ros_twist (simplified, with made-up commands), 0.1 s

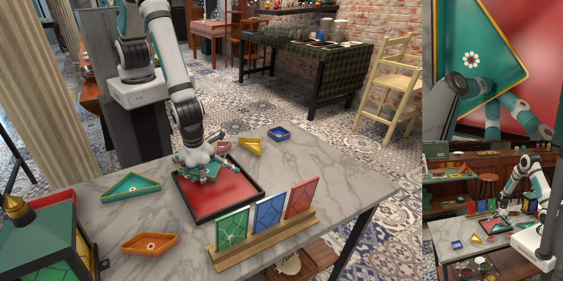R 525 -23 33, -7 14 -99, 54 -83 -15, 14, tips 0 -15 146, 113 -37 129, 9 12 147, -9 12 147, -113 -37 129. Camera 1005 -320 540, -68 49 -55, 60 80 -4

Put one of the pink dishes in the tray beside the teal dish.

twist: {linear: {x: -0.001, y: 0.012, z: 0.104}, angular: {x: 0.00, y: 0.00, z: 0.00}}
gripper: {position: 0.014}
thumb: {thumb_x: 0.000, thumb_y: 0.000, thumb_z: 0.000}
index: {index_x: 0.000, index_y: 0.000, index_z: 0.000}
middle: {middle_x: 0.000, middle_y: 0.000, middle_z: 0.000}
ring: {ring_x: 0.000, ring_y: 0.000, ring_z: 0.000}
little: {little_x: 0.000, little_y: 0.000, little_z: 0.000}
